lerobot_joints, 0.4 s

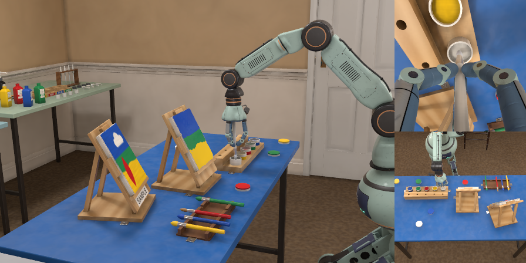R joints 14 26 87 7 59 -136, 498 -114 106, -4 6 -100, -48 87 8, 6, tips 0 -11 144, 9 5 145, -10 6 145. Torso joints 177. Base. Camera 427 1634 608, 12 -96 -25, -99 -12 -1
{"j1.pos": 14.2, "j2.pos": 26.3, "j3.pos": 87.3, "j4.pos": 6.6, "j5.pos": 59.2, "j6.pos": -136.2, "grip.pos": 4, "thumb_x.pos": 0.0, "thumb_y.pos": -11.3, "thumb_z.pos": 144.4, "index_x.pos": 9.0, "index_y.pos": 5.4, "index_z.pos": 144.7, "middle_x.pos": -9.7, "middle_y.pos": 5.8, "middle_z.pos": 144.7, "t1.pos": 176.7, "forward.pos": 0.0, "left.pos": 0.0, "turn_left.pos": 0.0}

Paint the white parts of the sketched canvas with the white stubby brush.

{"j1.pos": 13.0, "j2.pos": 23.4, "j3.pos": 86.6, "j4.pos": 4.7, "j5.pos": 61.8, "j6.pos": -135.1, "grip.pos": 3, "thumb_x.pos": 0.0, "thumb_y.pos": 2.7, "thumb_z.pos": 137.1, "index_x.pos": -9.5, "index_y.pos": -6.4, "index_z.pos": 131.1, "middle_x.pos": 8.2, "middle_y.pos": -5.8, "middle_z.pos": 132.1, "t1.pos": 176.7, "forward.pos": 0.1, "left.pos": 0.0, "turn_left.pos": 0.0}
